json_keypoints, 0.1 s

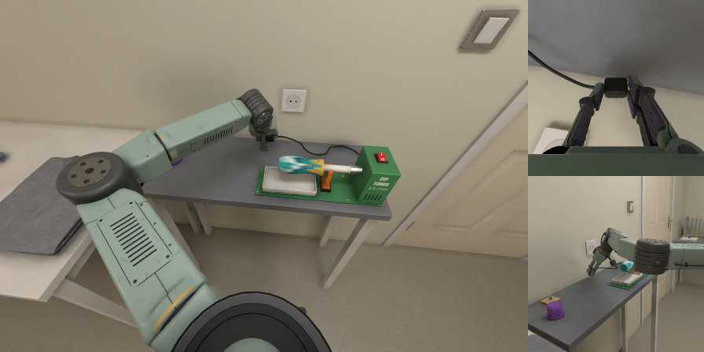R 869 -114 67, 58 -23 -78, 18 97 -15, 39. Base. Head -8 46. Camera 236 -11 522, 69 -10 -72, -14 -99 0
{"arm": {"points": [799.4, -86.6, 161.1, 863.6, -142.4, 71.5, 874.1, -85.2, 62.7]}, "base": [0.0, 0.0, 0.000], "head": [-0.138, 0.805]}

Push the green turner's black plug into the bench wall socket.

{"arm": {"points": [795.7, -76.0, 168.0, 862.3, -145.4, 92.0, 870.9, -99.8, 74.2]}, "base": [-0.1, 0.1, 0.000]}
